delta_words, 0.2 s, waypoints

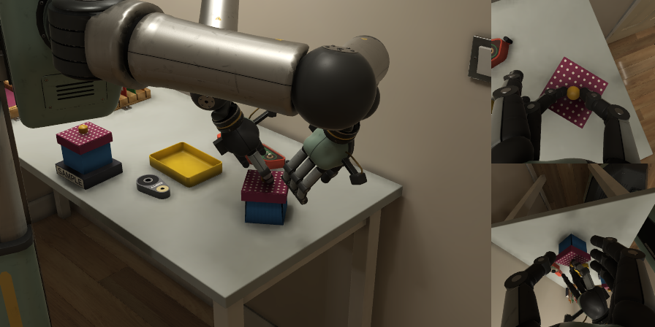R 113 652 1109, -25 90 36, -81 1 -59, 54, tips 0 -37 145, 23 35 147, 0 35 147, -23 35 147. L 27 706 1242, 45 88 15, 31 0 -95, 16, tips 0 18 144, 23 -82 144, 0 -15 146, -23 -80 145. Base. Camera 807, -1 48 88, 100 2 0

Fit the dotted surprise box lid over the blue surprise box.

R away 1 tipaway 0 open 19t500489500i500511500m500511500r500511500 L tipaway 0 close 14t500500500i500500500m500501500r500500500 B500500500
